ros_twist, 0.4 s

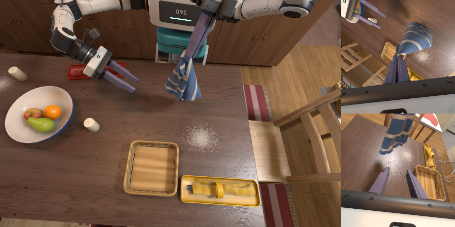R 512 -131 228, 7 78 -62, 96 13 26, 50. L 481 77 405, 36 -28 -89, -62 63 -45, 3. Base. Camera 854 82 754, -42 -7 -90, -19 98 2

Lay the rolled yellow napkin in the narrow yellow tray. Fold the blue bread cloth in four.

right_twist: {linear: {x: 0.000, y: 0.000, z: 0.000}, angular: {x: 0.00, y: 0.00, z: 0.00}}
right_gripper: {position: 0.050}
left_twist: {linear: {x: -0.006, y: 0.002, z: -0.003}, angular: {x: 0.06, y: 0.07, z: -0.39}}
left_gripper: {position: 0.006}
cmd_vel: {linear: {x: 0.000, y: 0.000}, angular: {z: 0.000}}
